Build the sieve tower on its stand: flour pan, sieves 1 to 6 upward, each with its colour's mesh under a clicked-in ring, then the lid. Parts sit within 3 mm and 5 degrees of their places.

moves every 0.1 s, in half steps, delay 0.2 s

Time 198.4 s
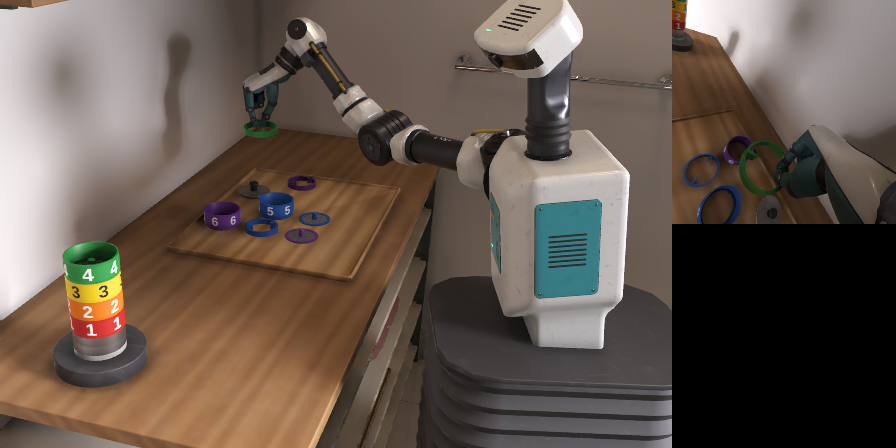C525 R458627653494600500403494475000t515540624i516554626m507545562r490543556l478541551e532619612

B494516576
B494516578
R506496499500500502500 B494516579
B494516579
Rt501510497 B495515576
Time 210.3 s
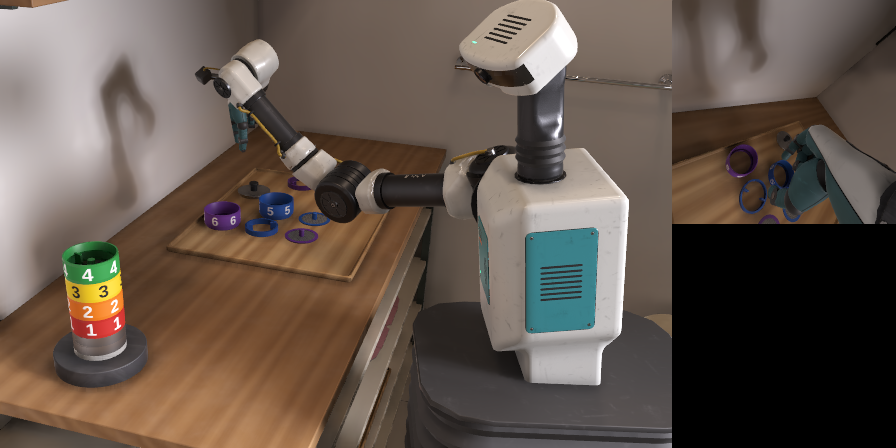C525 R459629634500600500472500596025t515519624i515575625m507543574r490540566l479539560e516634578

hold
hold
hold
R502496498500456500500t500488500i500513500
R502496498500412500500t500476500i500524500
R504496498500394502500t500474500i500525500
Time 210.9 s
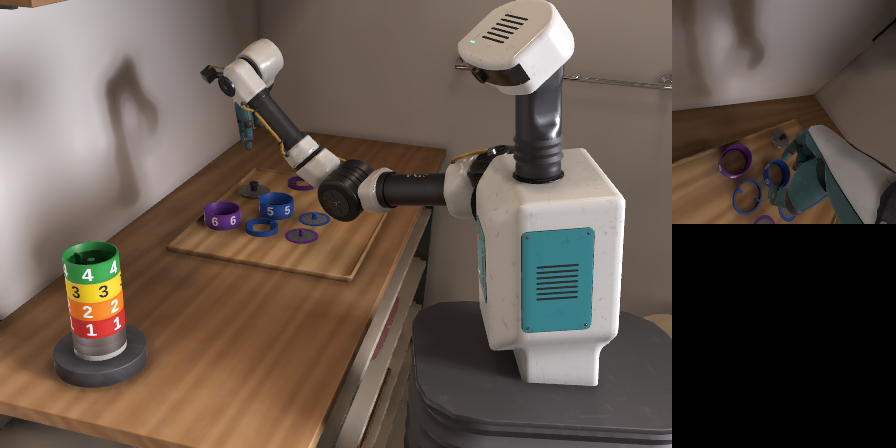C525 R460629635500600500469501595026t515518624i515575625m507543574r490540566l479539560e518635580

R504494498498396502500t500482499i500516499
R513490512500424502500i501506499
R524486531500458502500
R536498551500474502500
R542512566500478502500i500503499
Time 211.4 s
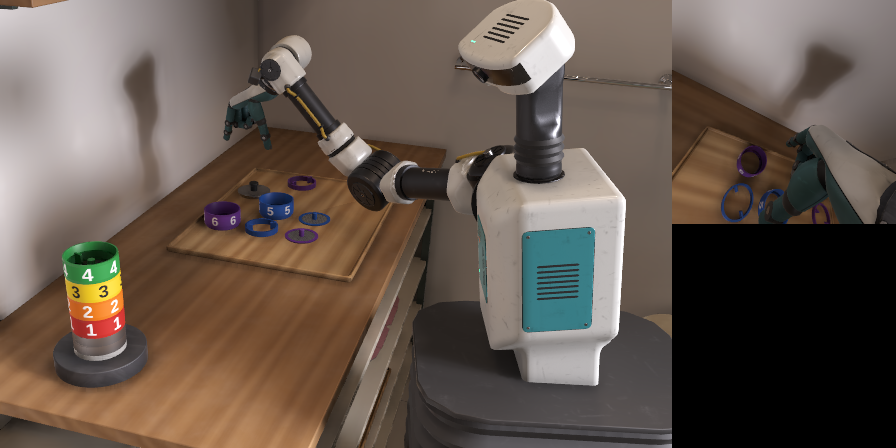C525 R462629637501600500410501543067t515490624i515601625m507543574r490540566l479539560e534632595

R543538564500476500500
R534560551500474500500
R528576538500474502500
R523582529500476502500
R519584525502476500500
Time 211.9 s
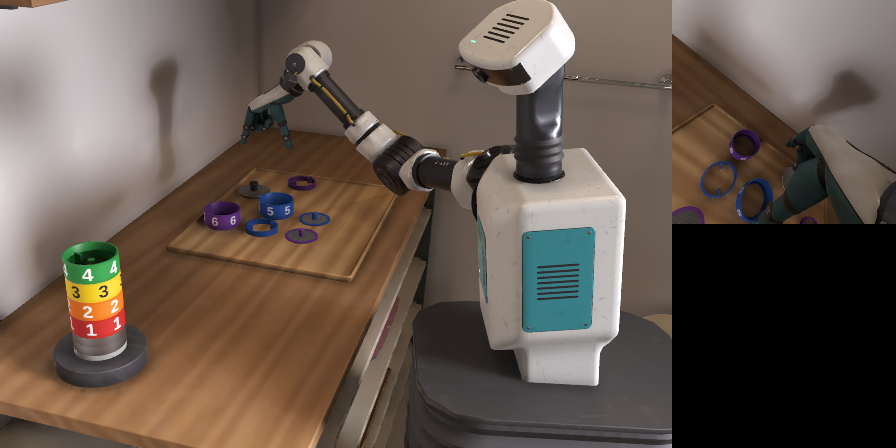C525 R470637651501600500403501524067t515490624i515601625m507543574r490540566l479539560e545629602

R517586522502476500500
R514574516500480502500
R511556507500484502500
R506536501500490500500
R504522497
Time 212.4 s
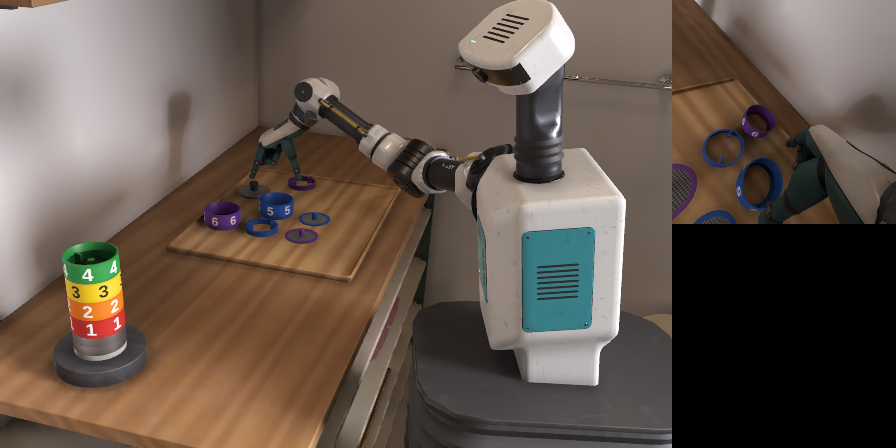C525 R475660659500600500400500502067t515490624i515601625m507543574r490540566l479539560e552631604

R504510497
R504504497
hold
R502498496
hold
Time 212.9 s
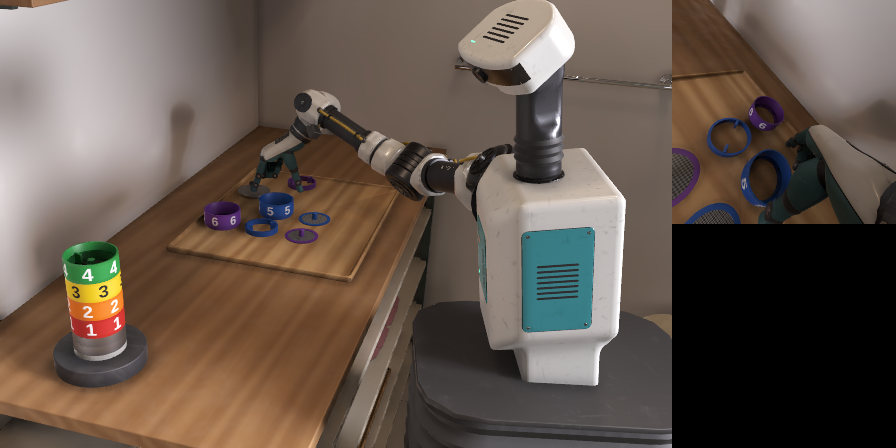C525 R475667659500600500400500497067t515490624i515601625m507543574r490540566l479539560e551632603

hold
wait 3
R507494495
hold
hold
hold
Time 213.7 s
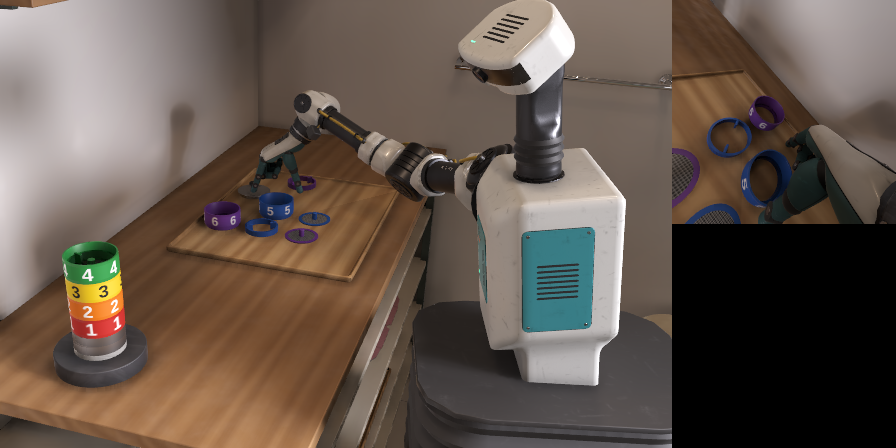C525 R475667659500600500400500497067t515490624i515601625m507543574r490540566l479539560e551632603

R503512494
R501528494
R502534496
R502528496t500507501i500496500
R503520494i500496500
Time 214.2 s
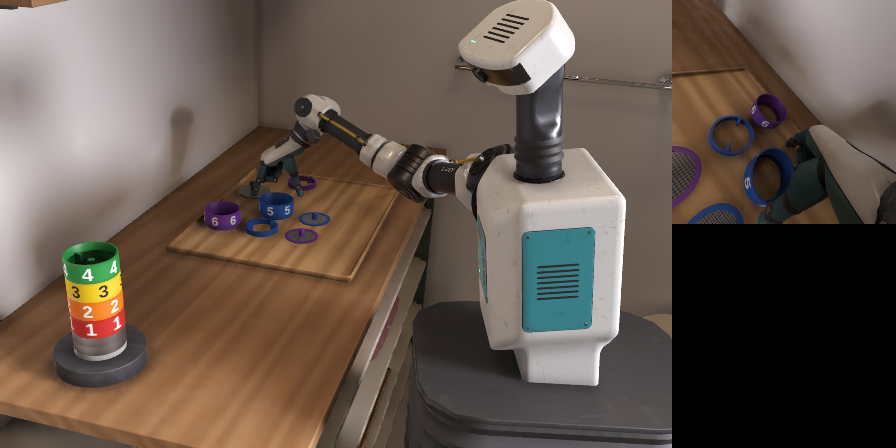C525 R475670659500600500400500497067t515490624i515601625m507543574r490540566l479539560e552634603

R503512494
R504504497t500499500i500505499
Rt500507501i500498500m500500499r500500499l500500499
Ri500497501m500500497r500501498l500500498
Rt500509501i500494501r500500497l500500497
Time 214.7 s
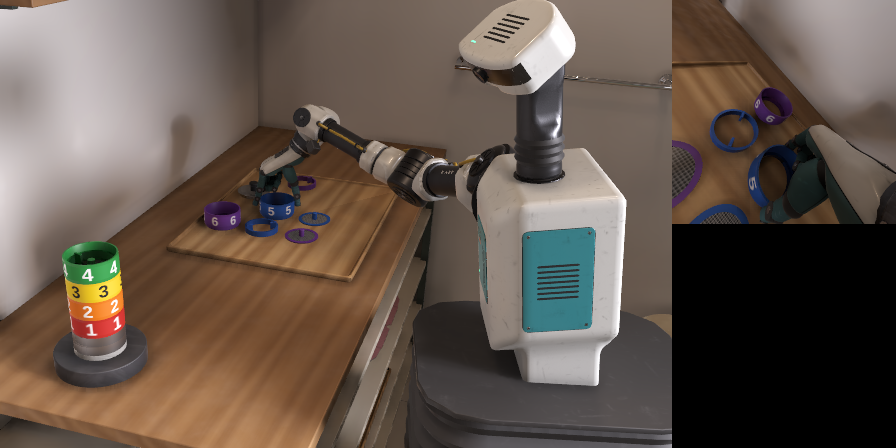C525 R475676659500600500400500497060t515495624i515597626m507543574r490540566l479539560e552635602

Rt500510502i500494501m500500497r500500497
Rt500511502i500493501m500500497r500500497l500500498
Rt500514502i500492501m500500497l500501498
Rt501516502i500492501m500500497r500501498
R502488496t501518502i500491501l500501498
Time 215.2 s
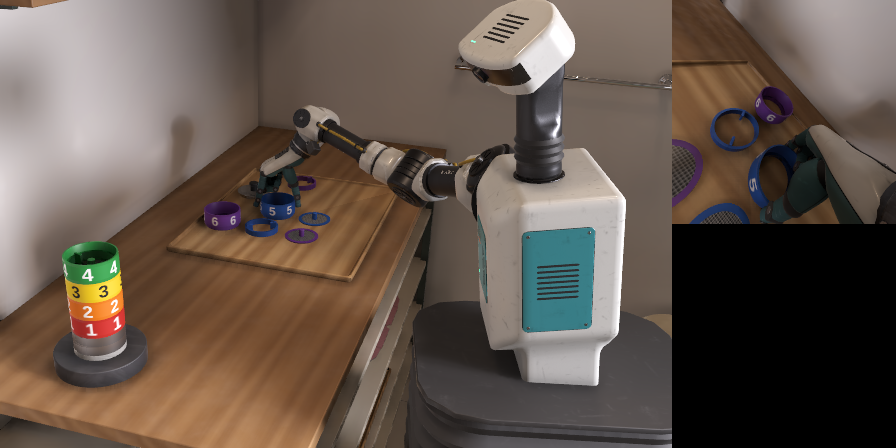C525 R475676659500600500400500497059t515495624i515595627m507543570r490540562l479539557e552635602

R502476496
R502456496t501519502i500488502m500501498r499501498l500500498
R504440497t501521502i500487502
R505436495t501522502i500486502m500501498r500501498l500501499
R505446495t501523501i500486501r500501498l500501499
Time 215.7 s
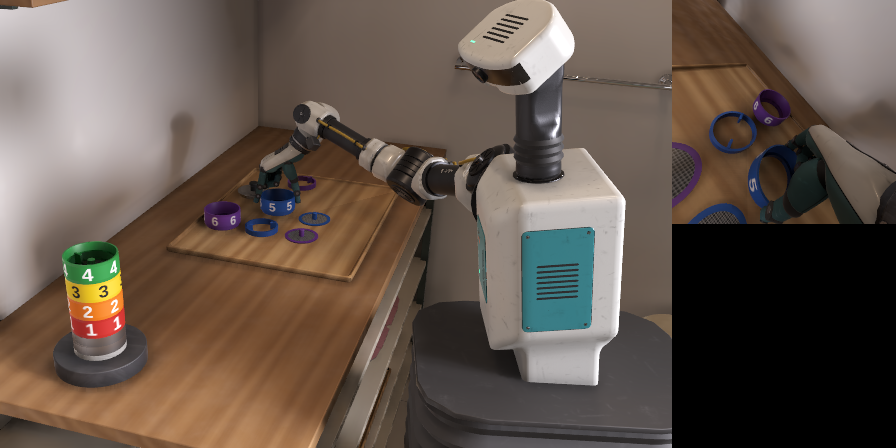C525 R475670659500600500400500497058t515496625i515594627m507544566r490542559l478541553e552633603

R504466497t501524501i500484501m500500498
Rt501524501i501482501l501500499
hold
hold
R493482477502496500500
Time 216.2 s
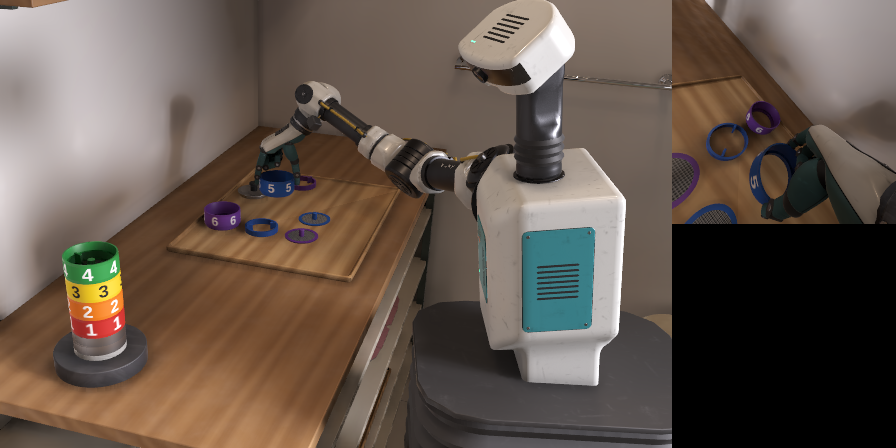C525 R476662659500600500400500497054t515499625i515593627m507545564r490543557l478541552e551631603

R481468457502492500500
R468464432500490500500m500501499r500501499l500501499
R456464412500488500500
R452466401500486500500
R450466399500484502500
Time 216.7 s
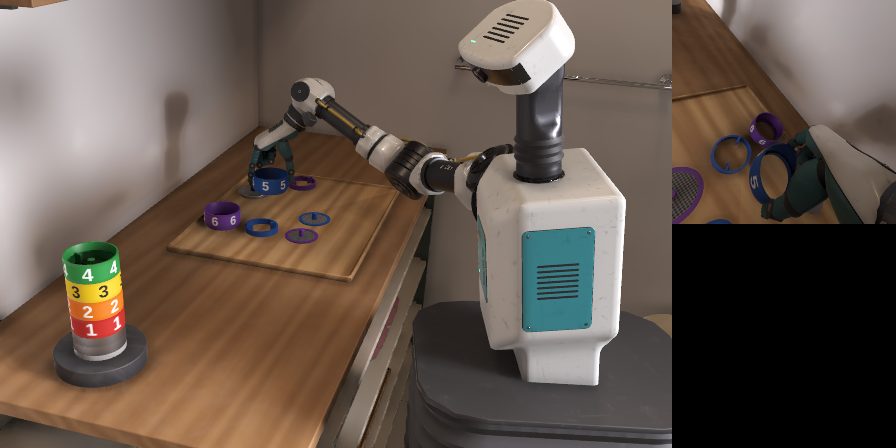C525 R470656649500600500400500491055t515499625i515593627m507545563r490543557l478542551e549633602

R450466401500484502500
R449466403498486500500
R452466401498486500500
R452468399500484500500
R454468400500484500500
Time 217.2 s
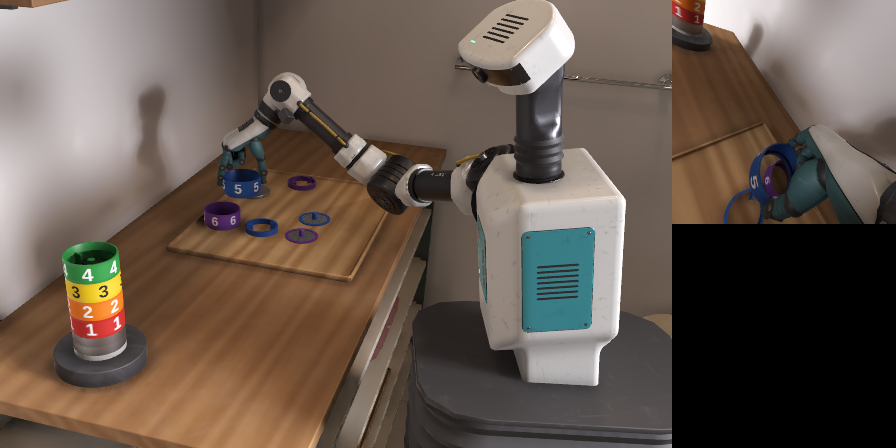C525 R456649626500600500402500479055t515499625i515593627m507545563r490543556l478542551e539638595

R456466400500486500500
R458466396500486500500
R462468397500484500500
R464468397500484500500
R466468397500486500500
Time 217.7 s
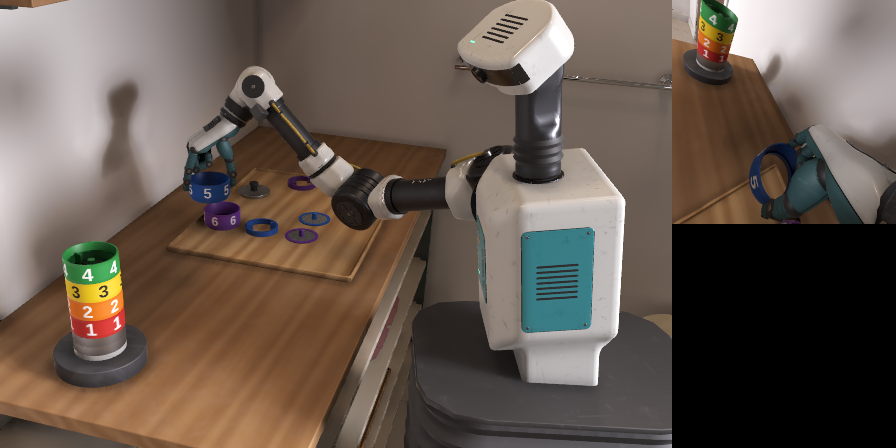C525 R442640596500600500407500464055t515499625i515593627m507545563r490543556l478542551e518640577

R467468393500486502500
R469468393500486502500
R471468394500486500500
R473468392500484500500
R473468392500484500500
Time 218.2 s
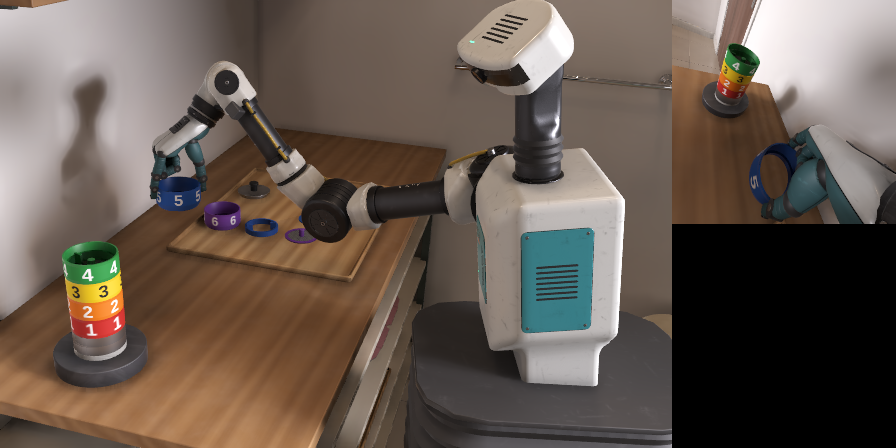C525 R433633571499600500412499453055t515499625i515593627m507545563r490543556l478542551e507637561

R473470392500486500500
R475470392500486500500
R475472394500486502500
R473472392500484502500
R473474392500484500500
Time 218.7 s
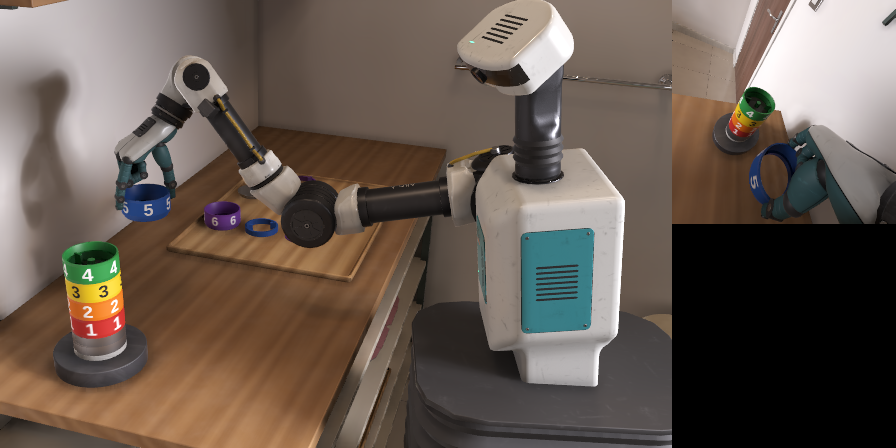C525 R424625539499600500420500440055t515499625i515593627m507545563r490543556l478542551e497628536

R471478392500486500500
R468484395500488502500
R474492416500488502500
R483498443500492502500
R490504467
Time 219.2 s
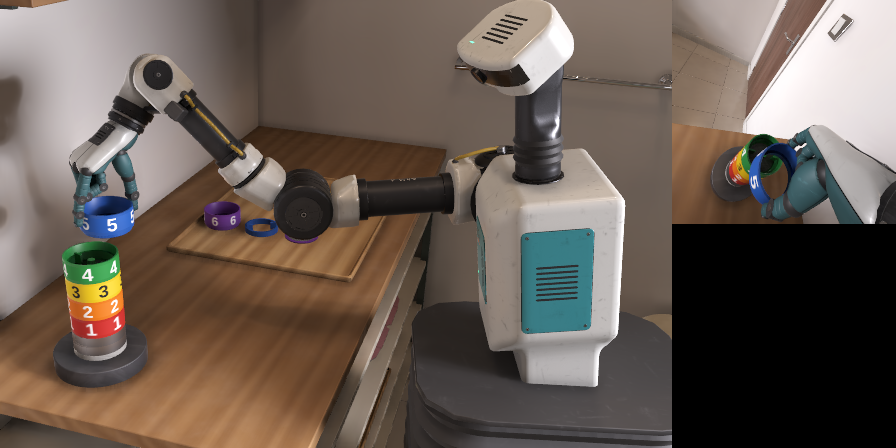C525 R415620511499600500429500429055t515499625i515593627m507545563r490543556l478542551e495614520

R496506483
R499504492
R500502496
R502500498
R504500498
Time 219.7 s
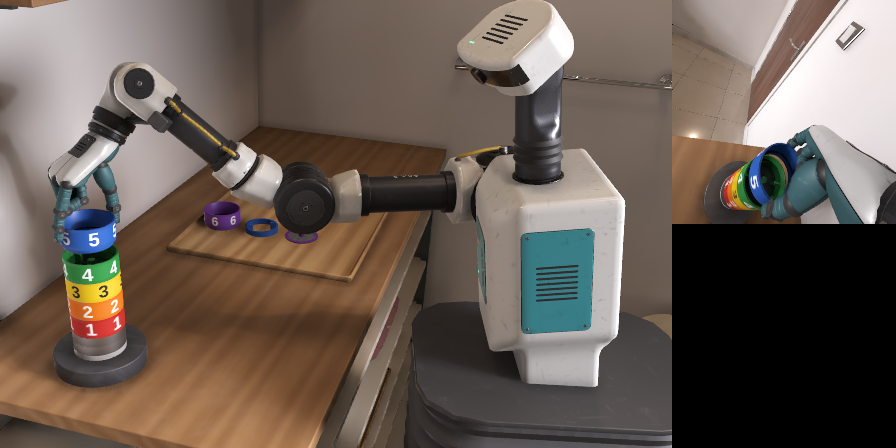C525 R412622504499600500431499428055t515499625i515593627m507545563r490543556l478542551e495613518

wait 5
R502498498
hold
hold
hold
R504506500
R504516502
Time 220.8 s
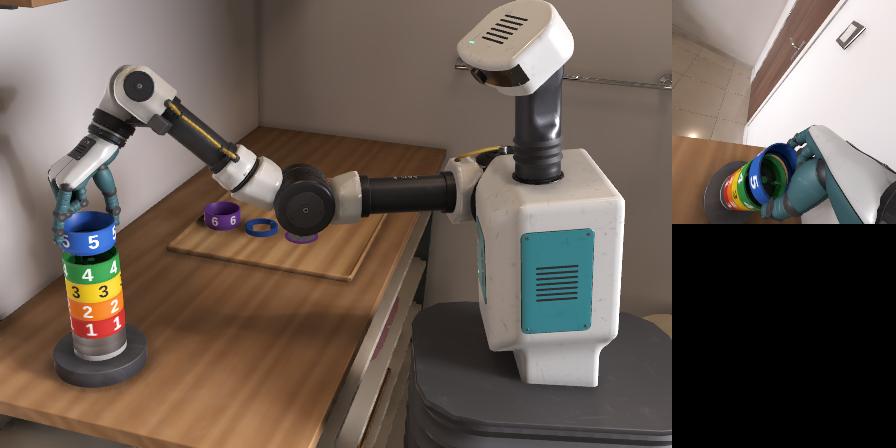C525 R412623504499600500431499428055t515499625i515593627m507545563r490543556l478542551e495614518

R504518502
R504510498
R504506497
R502506496
R502506498
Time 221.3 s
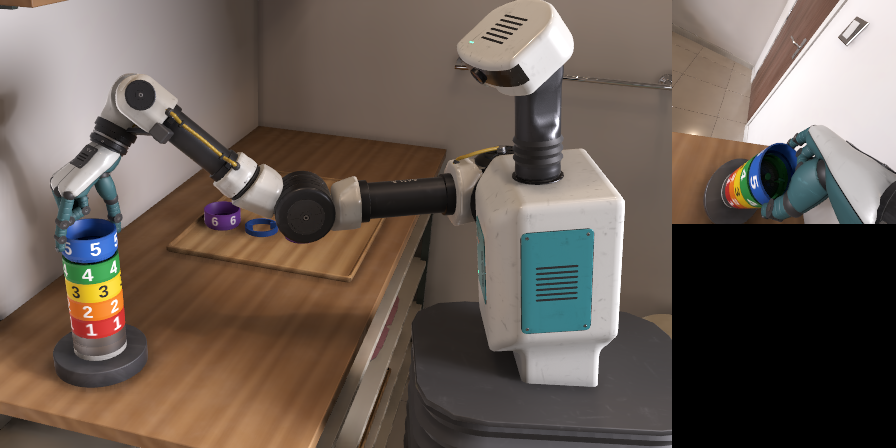C525 R412627505499600500431499428055t515499625i515593627m507545563r490543556l478542551e496618518

R502502498
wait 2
Rt501516501i500486501
R502496498t500505501i500495501
R502494498t500499500i500501500
R502490498t500497500i500503500
R504482497t500496500i500504499
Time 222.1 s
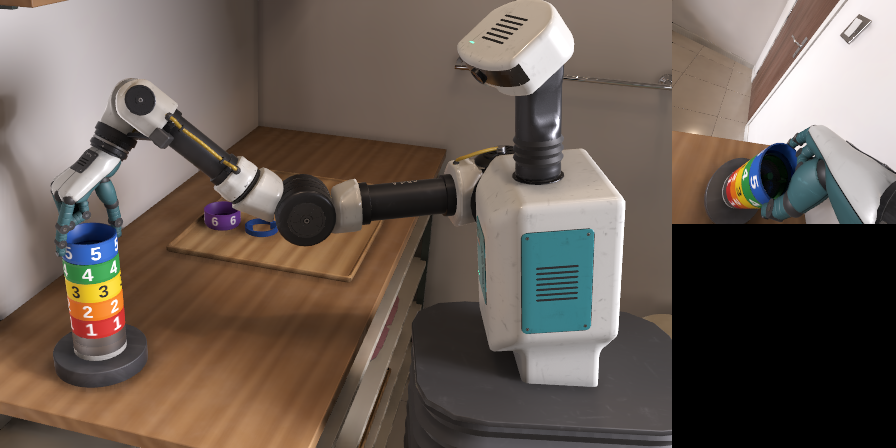C525 R412628505499600500431499428055t515499625i515593627m507545563r490543556l478542551e496618518

R504474497t500492498i500508498m500499505r500498503l501498502
R504462497t500492497i500509497m500498507r500499503l501497504
R502454502t500498500i500505499m500498507r500498506l500498504
R499452528502500498500m500500506r500499503l500499503
R497460556t500503501m500500505
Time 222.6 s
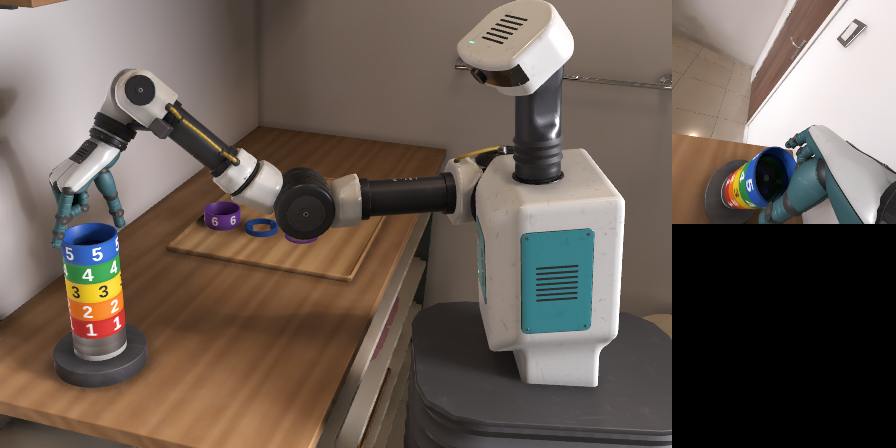C525 R412622505499600500431499428069t515489623i515603625m507544568r490542559l479540554e495612518

R498486582500502498500r500500502l500500502
R500516597t500507501i500493501r500499504l500500504
R503528605500502498500t500513500i500487500r500499504
R507530604500502498500t500513500i500488500
R514530600500504498500t500510500i500490500
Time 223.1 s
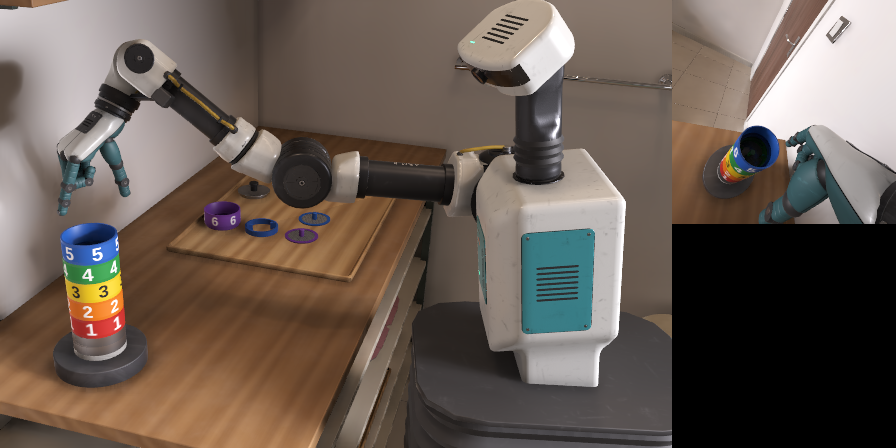C525 R411619525501600500430501429061t515495625i515598626m507543574r490540564l478539558e495607532

R516532599t500512500i500488500
R520530599502502498500t500513500i500488500
R524532602502502496500t500511500i500489500
R529532596t500509500i500488500
R533532597500502500500t500508500i500489500
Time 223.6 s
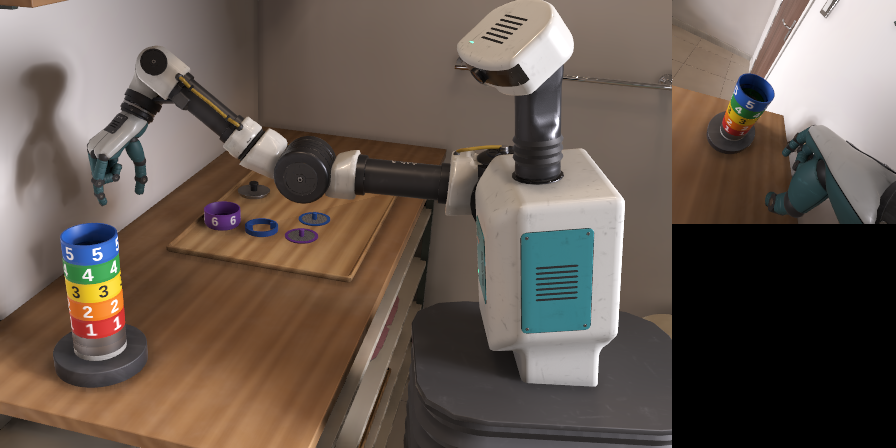C525 R415628553503600501428503430031t515515625i515578626m507543574r490540566l478539559e497611547

R536532597502502498500t500509500i500494500
R541530596502502498500t500501499i500496499
R543532590500502498500t501509498i501489497m500500498r500501498l501500499
R547534590t500503499i500496499m499500500r500501500l501500500
R554532589t501511498i501491498m500500498r500500499l501500499
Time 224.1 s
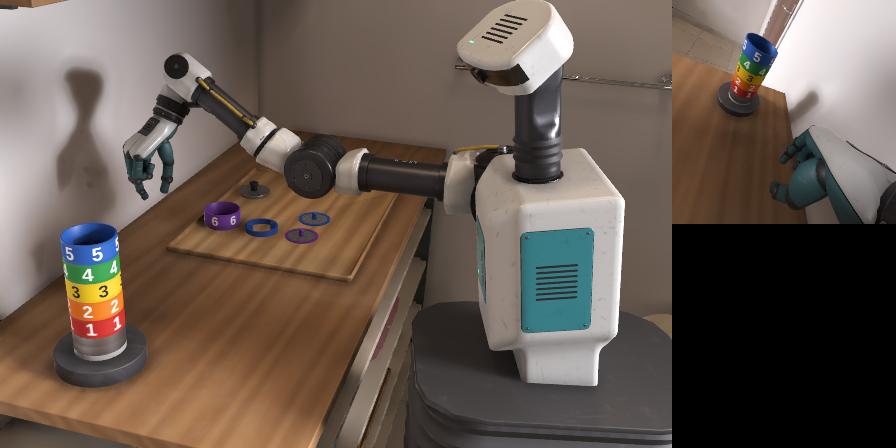C525 R424638580504600502427504432015t515525624i515566625m507543574r490540566l478539559e503616563

R556532587t501516496i502487496m500500497r500500497l500500497
R560532584500500498500t500500501i500502501m500500501r500500501l500500501
R563530580498500498500t499492503i498511503
R569530579t499489503r500500502l500500502
R571528577r500500501
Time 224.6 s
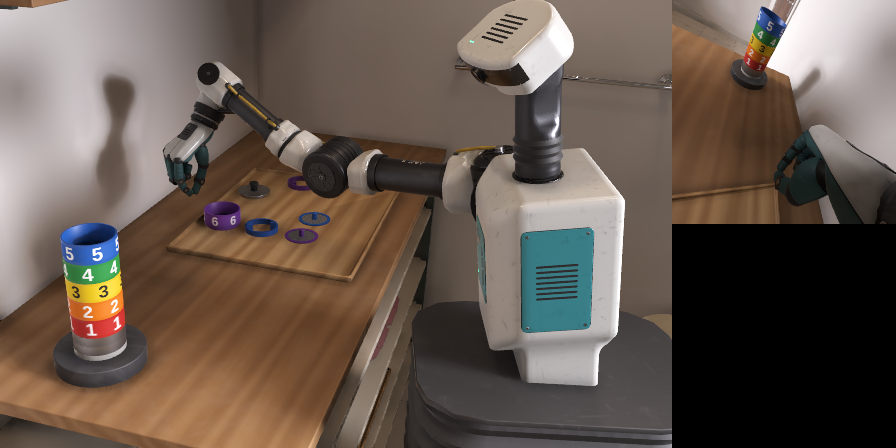C525 R439648605506600501427505432000t516536622i517556623m506543572r490540564l479539558e512621577

R576526574498500500500
R580524572498498502500
R584522571
R585518565498498502500
R589514561498498502500
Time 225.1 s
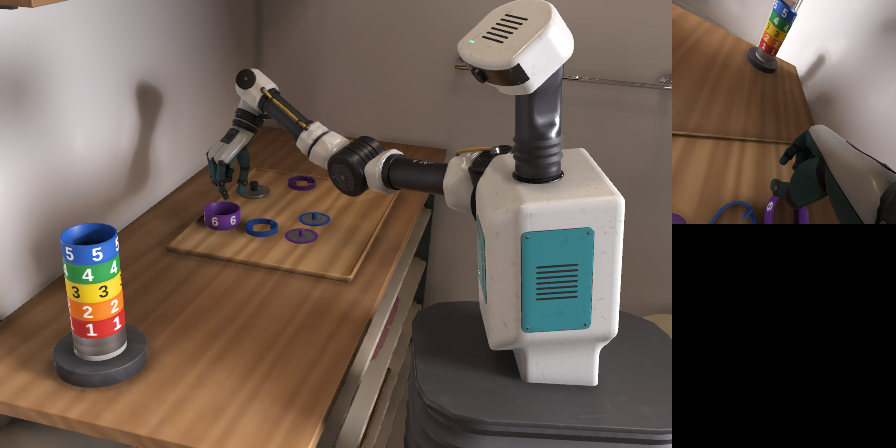C525 R458656626505600499428503431012t515528624i515565626m506543574r490540566l479539560e526625590

R591510560500498502500
R594504558500496502500
R596502556500496504500
R598500552502496504500
R595502548503496504500
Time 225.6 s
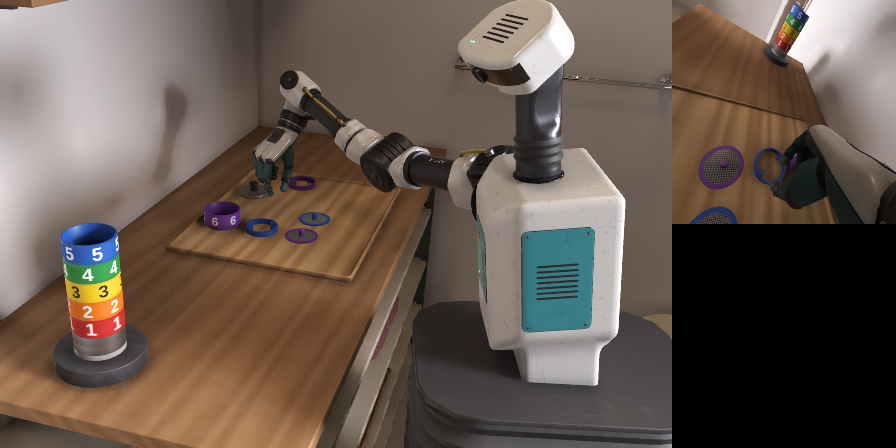C525 R482660644503600498429501429012t515528624i515565626m506543574r490540566l479539560e542625601

R567514530
R533528510
R512528497
R507518495502500500500
R505510495
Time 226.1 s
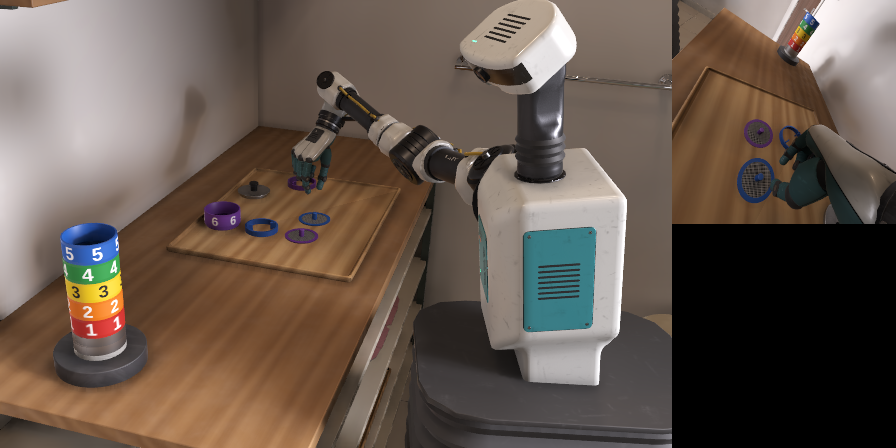C525 R499665653500600500431500428012t515528624i515565626m506543574r490540566l479539560e553625606

R505504493
hold
R503498492
hold
hold
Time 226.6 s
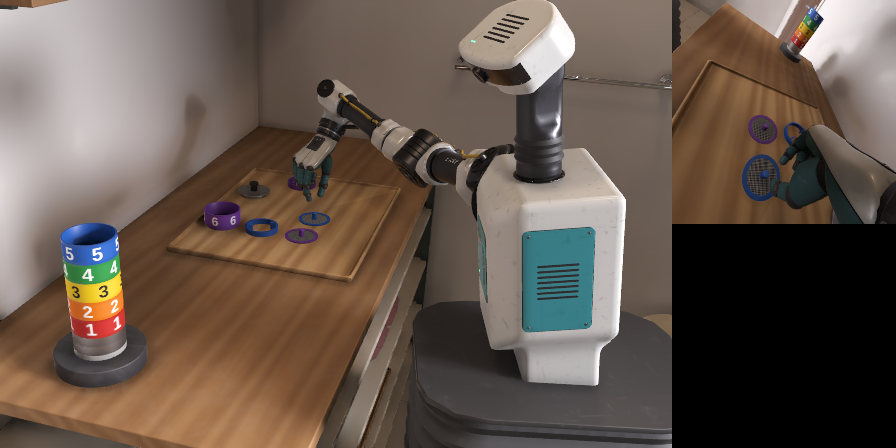C525 R499668653500600500431500428012t515528624i515565626m506543574r490540566l479539560e554626606

hold
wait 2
R505494491
hold
hold
R505496495
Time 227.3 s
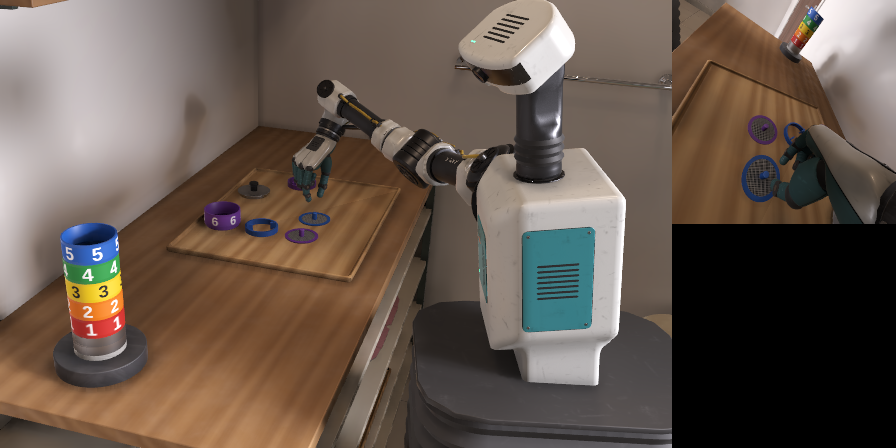C525 R499668653500600500431500427012t515528624i515565626m506543574r490540566l479539560e556626606

hold
R505498493
R505512493
R505532491
R505542491
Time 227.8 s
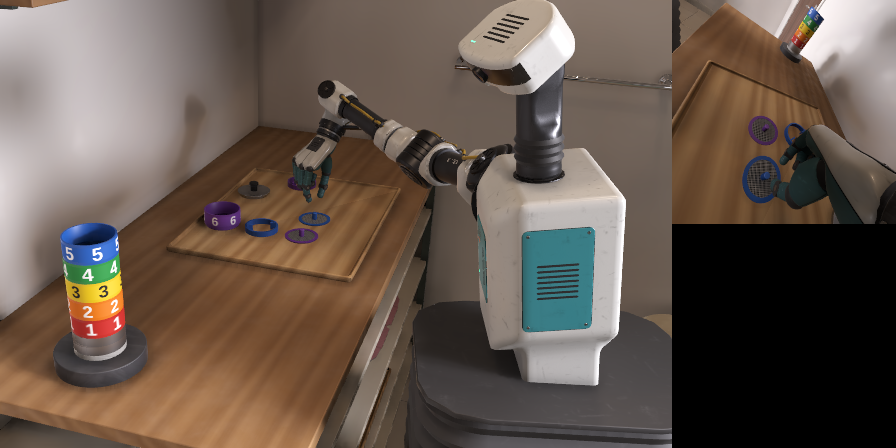C525 R499669653500600500431500428012t515528624i515565626m506543574r490540566l479539560e557627606

R505540495t500505500i500496500
R503530494t500506500i501494500
R503518492i501494500
R505506493t500505500i501494500
R505500495t500505500i501494500
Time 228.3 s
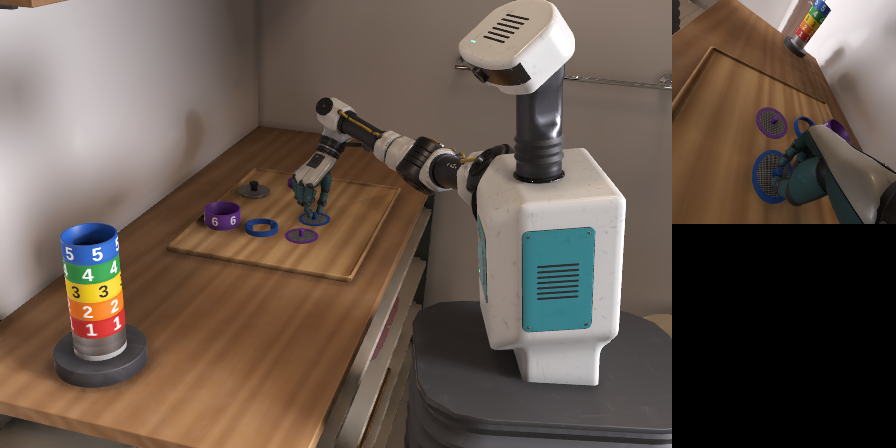C525 R499679652500600500431500428005t515532625i516561626m506543574r490540566l479539560e556630605

Rt500505500i501494500
Rt500504498i500495498
Rt501509496i501491496m500500498r500500498l500500498
Rt501515495i502486494m500500497r500500497
R505488495t502515495m500500497l501500497
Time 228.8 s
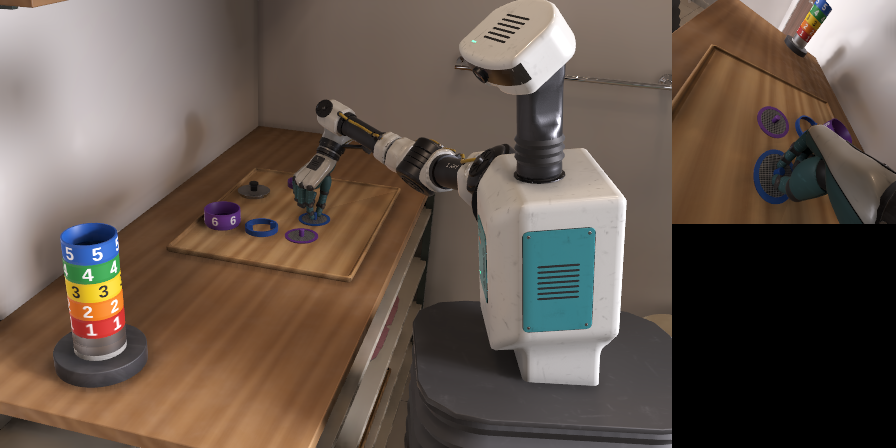C525 R499680652500600500431500428001t515534624i516557626m506543574r490540566l479539559e556630605

R505478495m500500497r500500497
R505460495m500500497r500500497l501501498
R503444494m500500497l500500498
R505438495m500500497r500500497l500500498
R505444495
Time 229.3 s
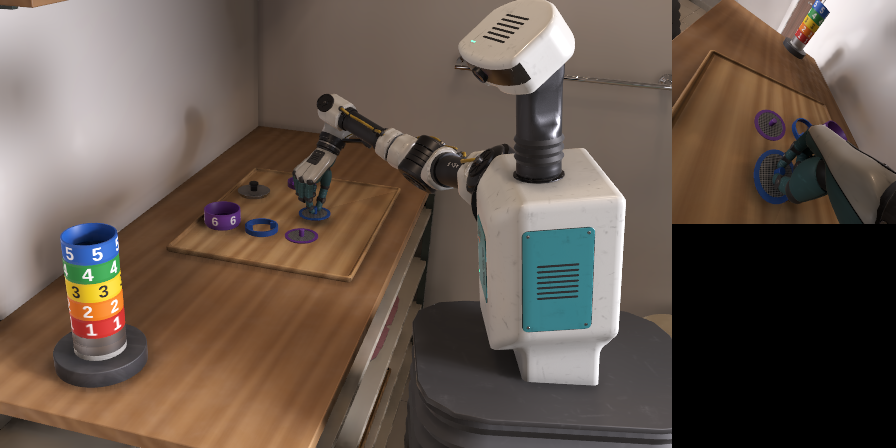C525 R499674652500600500431500428000t515535624i516557625m506544569r491540561l479540556e558629606

R505462495m500500497r500500497l500501498
hold
hold
Rm500500497r499501498l500501498
R503494492
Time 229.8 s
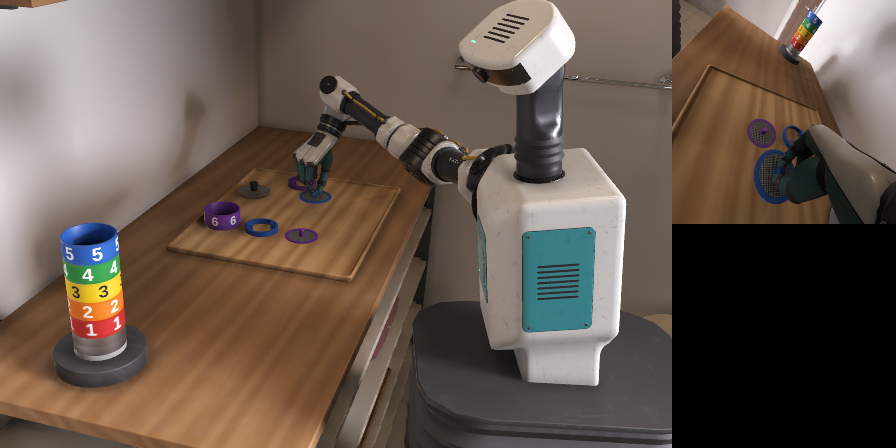C525 R499665652500600500431500428000t515535624i516557625m506544565r491540558l479541553e558626607

R490484485
R475472475m500501499r500502499
R453466456498500502500
R433464441
R423462436
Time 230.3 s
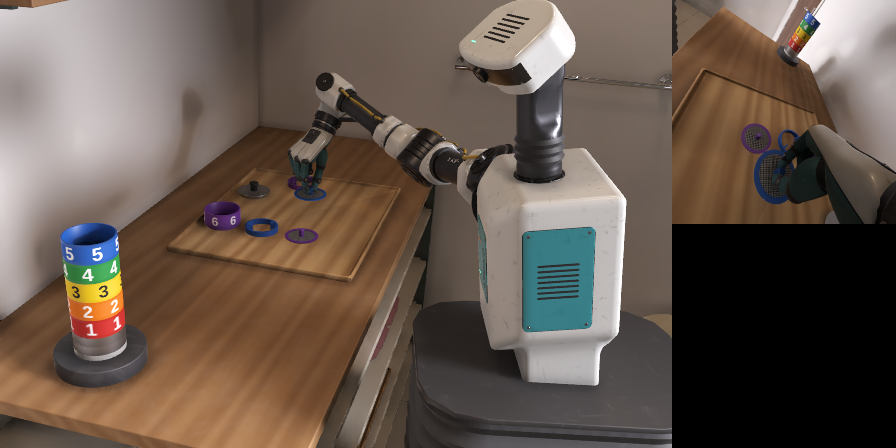C525 R493661648500600500431500428000t515535624i516557625m507545563r490542556l478542551e555626606

R419462434
R421464434
R423466436
R423466436
R424466432
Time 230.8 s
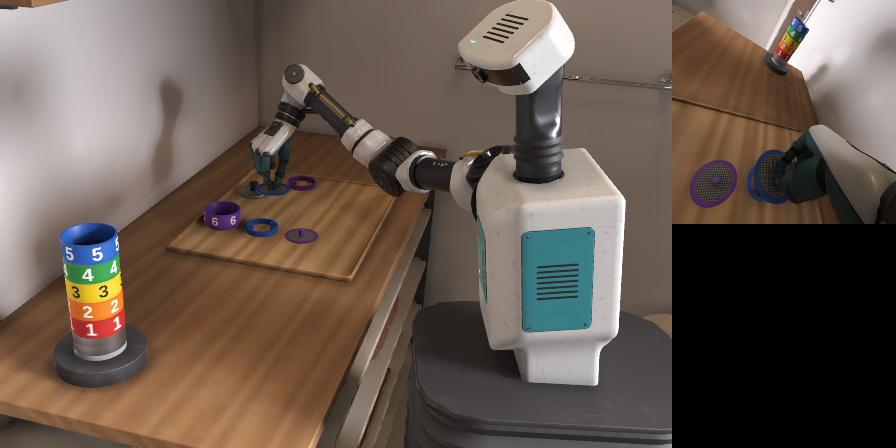C525 R473653633500600499431499428001t515535624i516557625m507545563r490543556l478542551e542629600

R428466431
R430464427500500502500
R435464424
R439464420
R444464415
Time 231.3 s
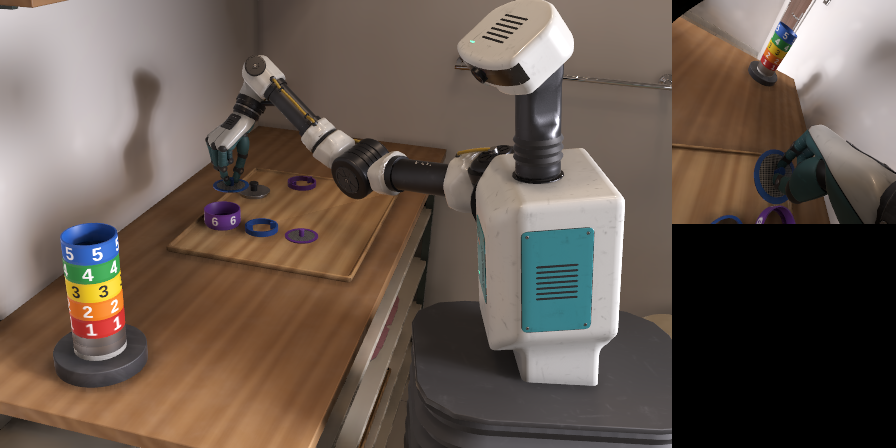C525 R450644613499600499431499428001t515535624i516557625m507545563r490543556l478542551e520625585

R450464411
R455464408
R459464406
R465466403
R470466400
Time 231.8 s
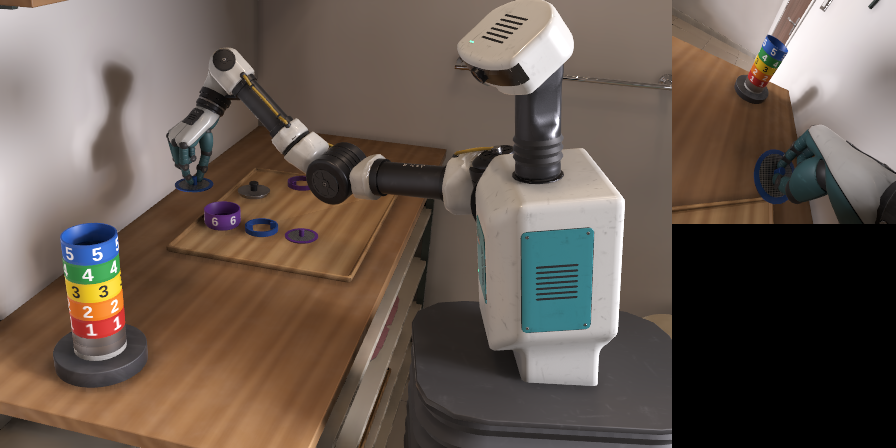C525 R435635590499600499431499428001t515535624i516557625m507545563r490543556l478542551e509624572

R474466398500500502500
R480466399
R484468399
R487468396
R489468396
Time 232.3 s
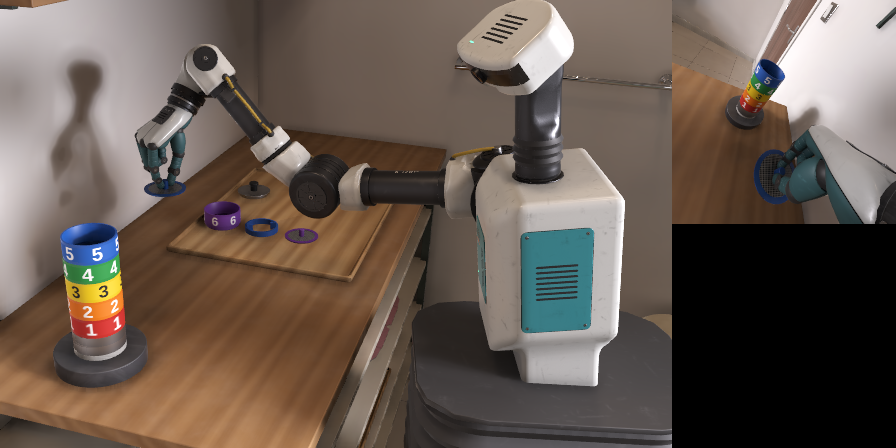C525 R428627563498600499431498428001t515535624i516557625m507545563r490543556l478542551e501625556

R489468396
R486470398
R486470398
R484472397
R482472397
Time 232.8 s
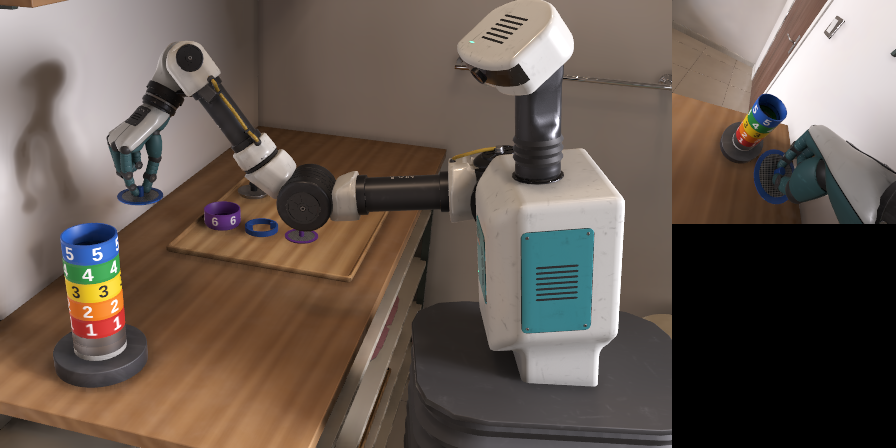C525 R424620538498600499431498428001t515535624i516557625m507545563r490543556l478542551e497623541

R476476398
R470482402
R470490418
R475496441
R484502464
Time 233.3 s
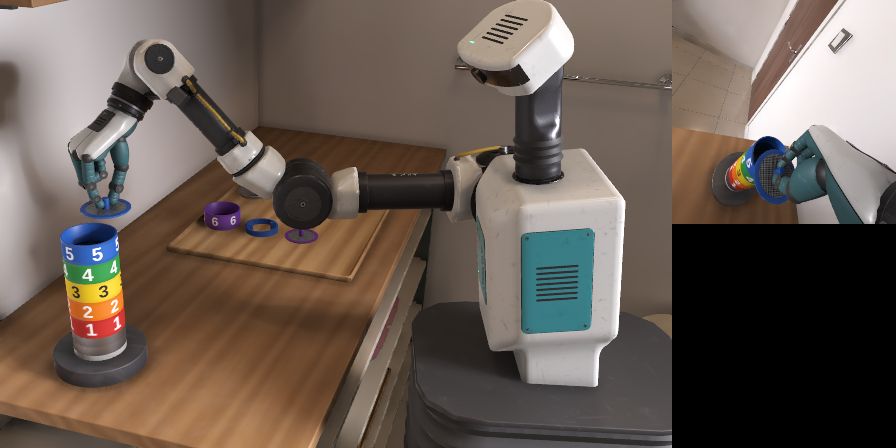C525 R416615511499600499431498427001t515535624i516557625m507545563r490543556l478542551e495614524

R492506479
R497506492
R500504496
hold
R504500498
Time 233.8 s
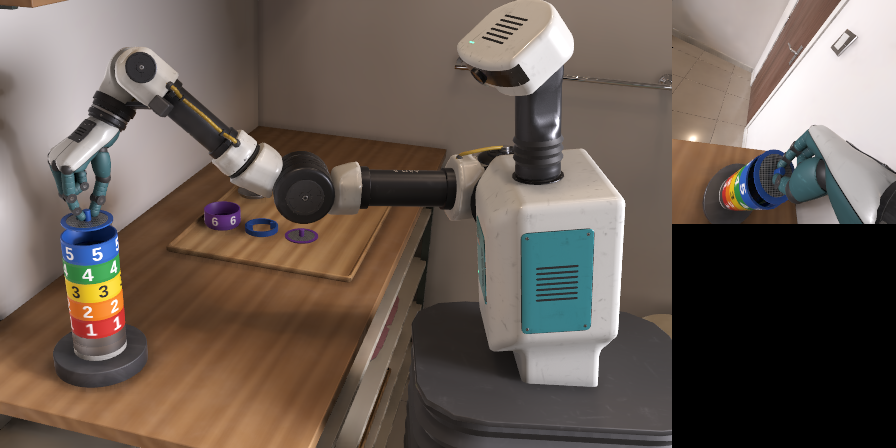C525 R412617505499600499431498428001t515535624i516557625m507545563r490543556l478542551e495609519

hold
hold
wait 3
R502498500
R502498502
hold
